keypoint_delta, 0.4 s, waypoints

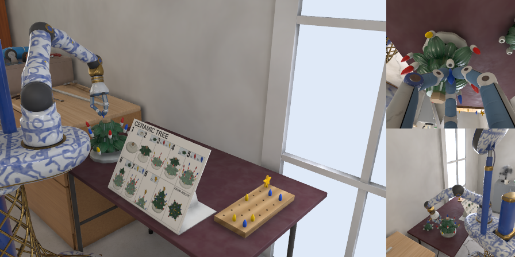R -438 591 1681, 16 93 -32, 97 -10 20, 9, tips 0 -12 146, 11 6 146, -11 7 146. Base. Camera 1514, 0 37 93, 100 -1 0

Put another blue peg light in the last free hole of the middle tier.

R501501499507501503491503500t500508497i491494495m509494495 B500500500
